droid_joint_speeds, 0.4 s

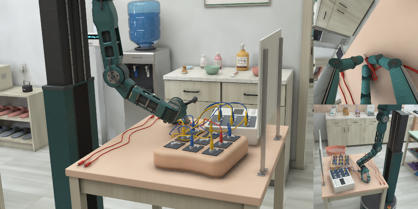R joints -11 -1 63 91 -88 61, 284 267 18, -11 76 -64, 10 -63 -77, 13, tips 0 -15 151, 13 8 151, -13 7 151. Torso joints 795. Base. Camera 912 -1449 552, -39 89 -24, 92 39 -4

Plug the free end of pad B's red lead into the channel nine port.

[0.00, -0.01, 0.03, 0.00, 0.00, 0.03, 0.81, 0.000, -0.003, 0.000, 0.007, 0.002, 0.003, -0.005, 0.003, 0.001, 0.000, 0.000, 0.000, 0.000]
